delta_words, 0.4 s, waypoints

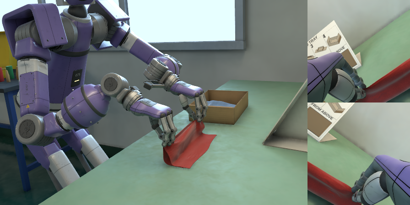R 14 360 894, 26 95 -15, 82 -30 -49, 0, tips 14 37 125, 22 51 126, 4 52 126, -13 47 121. L 121 360 1071, 27 95 -16, -81 31 49, 0, tips 16 -39 124, 22 -51 126, 5 -50 125, -13 -47 122. Base. Camera 1228, -2 27 96, 100 8 0

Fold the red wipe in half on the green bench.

R left 25 down 25 away 15 tipnear 3 tipright 5t506537481i497478489m501489494r500501500 L left 25 down 20 away 15 tipnear 3 tipright 5t504465482i496522489m500509494r500500500 B500500500
